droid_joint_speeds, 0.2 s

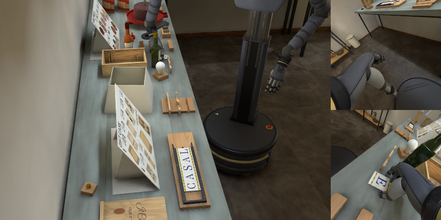R joints 26 77 -120 63 38 52 30, 152 -542 795, -11 16 -98, 81 58 0, 32, tips 15 14 124, 15 79 125, 6 44 74, -10 40 66, -22 39 59. L joints -47 21 -20 108 -29 -19 65, 187 150 772, 4 -31 -95, -99 -11 -1, 96, tips 15 12 123, 21 -106 124, 4 -106 125, -12 -107 122, -28 -104 102. Torso joints 861. Base. Camera 2064 299 1960, -73 -31 -61, -39 92 0

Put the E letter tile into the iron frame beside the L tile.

[-0.01, 0.00, 0.00, -0.01, 0.01, 0.01, 0.00, 0.84, 0.004, 0.026, -0.005, 0.006, -0.066, -0.011, 0.000, 0.000, -0.018, -0.002, 0.002, -0.015, 0.003, 0.003, -0.016, -0.01, -0.01, 0.00, 0.00, -0.01, 0.00, 0.00, 0.00, 0.000, 0.000, 0.000, 0.000, 0.000, 0.000, 0.000, 0.000, 0.000, 0.000, 0.000, 0.000, 0.000, 0.000, 0.000, 0.000, 0.000, 0.000, 0.00]
